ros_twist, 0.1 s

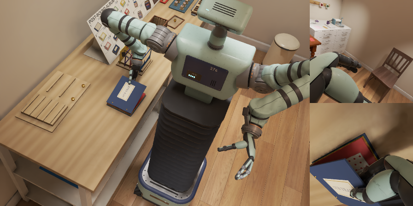R -4 -382 77, 98 20 -10, -12 10 -99, 0, tips 13 32 105, 20 44 106, 5 45 106. L 497 206 498, 68 -58 -44, -61 -78 9, 81, tips 13 10 103, 18 -89 104, 3 -89 105. Base. Camera 1059 99 1322, -62 -18 -76, -41 90 11

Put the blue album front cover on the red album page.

right_twist: {linear: {x: -0.016, y: 0.006, z: -0.002}, angular: {x: 0.00, y: 0.00, z: 0.00}}
right_gripper: {position: 0.000}
right_thumb: {thumb_x: 0.000, thumb_y: 0.000, thumb_z: 0.000}
right_index: {index_x: 0.000, index_y: 0.000, index_z: 0.000}
right_middle: {middle_x: 0.000, middle_y: 0.000, middle_z: 0.000}
left_twist: {linear: {x: 0.000, y: 0.000, z: 0.000}, angular: {x: 0.00, y: 0.00, z: 0.00}}
left_gripper: {position: 0.081}
left_thumb: {thumb_x: 0.000, thumb_y: 0.000, thumb_z: 0.000}
left_index: {index_x: 0.000, index_y: 0.000, index_z: 0.000}
left_middle: {middle_x: 0.000, middle_y: 0.000, middle_z: 0.000}
cmd_vel: {linear: {x: 0.000, y: 0.000}, angular: {z: 0.00}}
